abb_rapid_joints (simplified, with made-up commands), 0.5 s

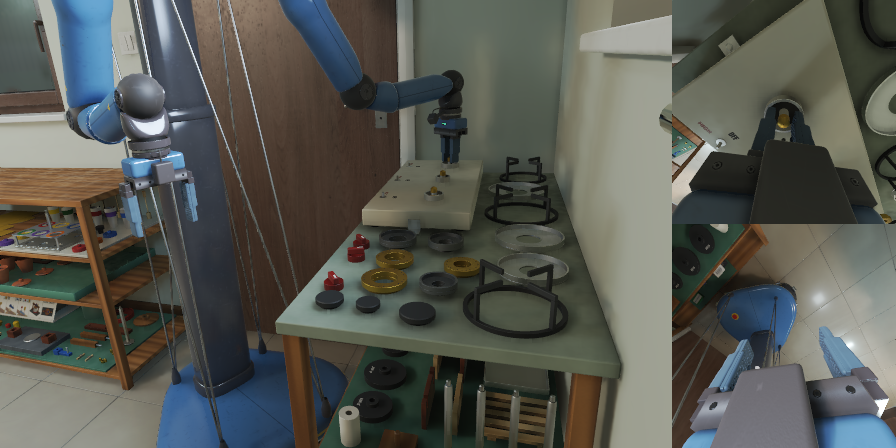R joints 2 -36 141 0 -105 -2, 215 -220 129, 0 0 -100, 0 -100 0, 94. L joints 75 24 72 0 -96 3, 211 700 78, 0 0 -100, 98 -21 0, 24. Torso joints 738. Base. Camera 1044 -543 384, -70 63 -32, 68 73 -7
T_ROB_R: MoveAbsJ [1.9,-35.6,140.7,0.0,-105.0,-1.8], v10, fine, tool0;
T_ROB_R: g_MoveTo 94.0;
T_ROB_L: MoveAbsJ [74.9,24.1,71.7,-0.1,-95.7,3.1], v10, fine, tool0;
T_ROB_L: g_MoveTo 24.4;
Set_torso [737.9];
Set_base [0.0,0.0,0.0];

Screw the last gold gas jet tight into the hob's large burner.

T_ROB_L: MoveAbsJ [74.8,24.3,71.4,-0.2,-95.8,65.3], v10, fine, tool0;
Set_base [0.1,0.0,0.0];
